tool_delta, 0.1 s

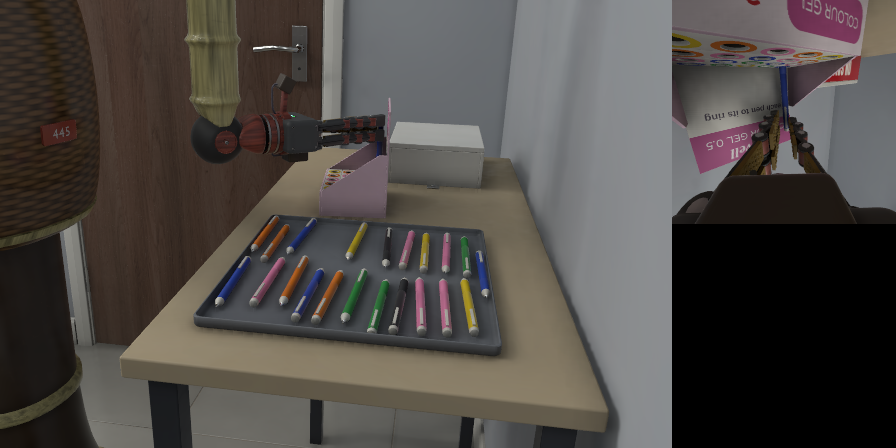R 65 219 1110, 88 2 48, -48 1 88, 14. Base. Camera 347, 1 34 94, 100 -2 0

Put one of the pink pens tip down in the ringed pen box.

R502489477496508496500 B500500500
